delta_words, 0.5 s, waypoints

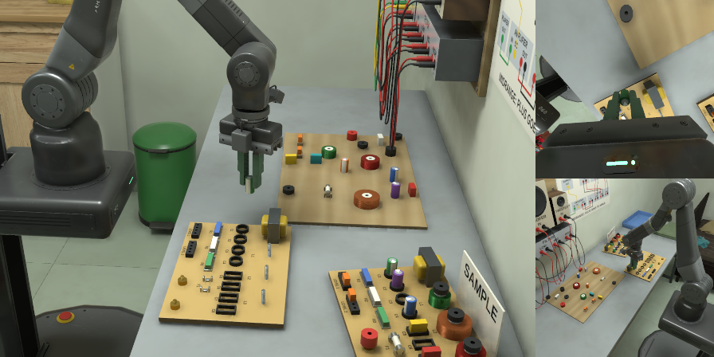R -27 633 1227, 0 100 1, 88 1 -47, 17. Base. Camera 735, 0 46 89, 100 -1 0

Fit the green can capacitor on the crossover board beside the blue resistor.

R left 15 down 39 near 41 ccw 20 close 6 B500500500
